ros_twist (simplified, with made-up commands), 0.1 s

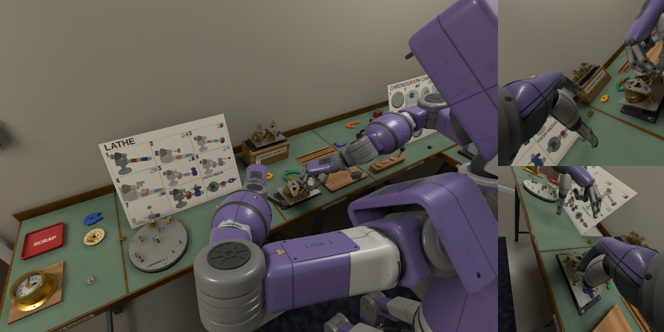R 426 70 77, 2 9 -100, 74 67 8, 0, tips 18 46 121, 24 54 124, 7 63 126, -11 43 56. L 493 248 119, 41 -20 -89, -75 48 -45, 96, tips 15 12 123, 24 -105 124, 6 -106 125, -10 -40 66. Base. Camera 0 539 713, 66 -34 -67, -45 -89 0

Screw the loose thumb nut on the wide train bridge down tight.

right_twist: {linear: {x: 0.000, y: 0.000, z: 0.000}, angular: {x: 0.00, y: 0.00, z: 0.00}}
right_gripper: {position: 0.000}
right_thumb: {thumb_x: -0.004, thumb_y: -0.031, thumb_z: 0.013}
right_index: {index_x: 0.002, index_y: 0.026, index_z: 0.011}
right_middle: {middle_x: 0.005, middle_y: 0.030, middle_z: 0.010}
right_ring: {ring_x: 0.000, ring_y: 0.000, ring_z: 0.000}
left_twist: {linear: {x: 0.000, y: 0.000, z: 0.000}, angular: {x: 0.00, y: 0.00, z: 0.00}}
left_gripper: {position: 0.096}
left_thumb: {thumb_x: 0.000, thumb_y: 0.000, thumb_z: 0.000}
left_index: {index_x: 0.000, index_y: 0.000, index_z: 0.000}
left_middle: {middle_x: 0.000, middle_y: 0.000, middle_z: 0.000}
left_ring: {ring_x: 0.000, ring_y: 0.000, ring_z: 0.000}
cmd_vel: {linear: {x: 0.000, y: 0.000}, angular: {z: 0.00}}
